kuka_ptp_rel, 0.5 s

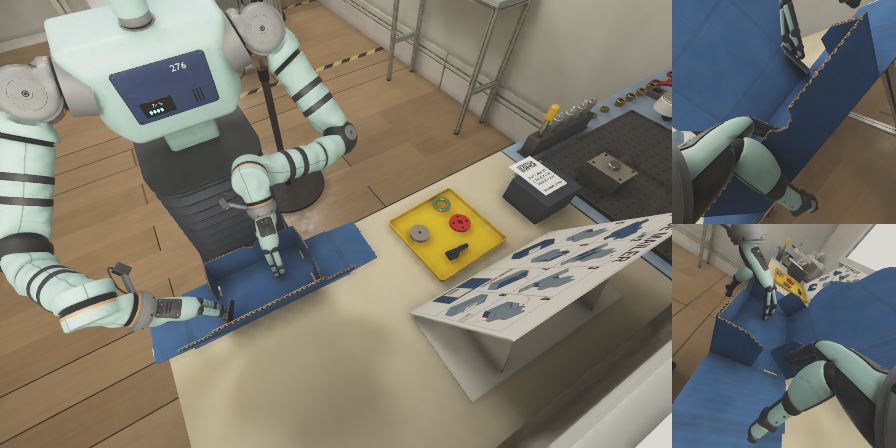R joints 44 38 -24 94 101 -93 1, 507 -139 830, -12 6 -99, 41 91 1, 81, tips 13 -10 103, 19 89 104, 2 88 106. L joints 42 29 -53 120 47 -114 100, 433 47 794, 2 1 -100, -99 13 -1, 81, tips 13 6 103, 18 -89 104, 4 -90 105. Torso joints 208. Base. Camera 859 9 1463, -52 26 -81, 49 87 -4

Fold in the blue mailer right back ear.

R: PTP_REL {A1 3.03, A2 -7.03, A3 -1.70, A4 -7.46, A5 -5.43, A6 1.71, A7 -2.18}
R: SET_index({index_x -0.8, index_y -1.9, index_z 0.4})
R: SET_middle({middle_x 1.1, middle_y 1.5, middle_z -0.8})
L: PTP_REL {A1 -0.03, A2 -0.02, A3 -0.11, A4 -0.15, A5 -0.15, A6 0.20, A7 -0.06}
L: GRIP(68.2)
